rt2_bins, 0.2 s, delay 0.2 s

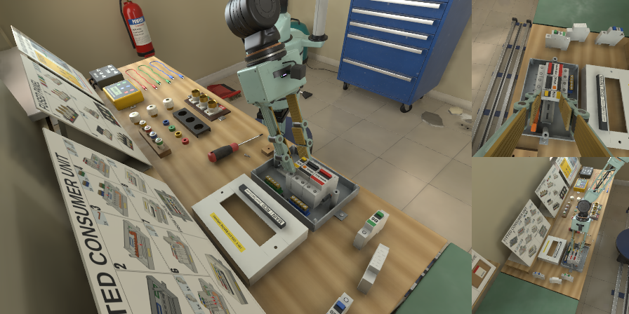R 808 352 89, 19 38 -91, 89 -45 0, 44. Base. Camera 1275 465 534, -63 -39 -67, -44 89 -10

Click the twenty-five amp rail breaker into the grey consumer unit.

0 128 128 126 128 128 128 211 128 128 128
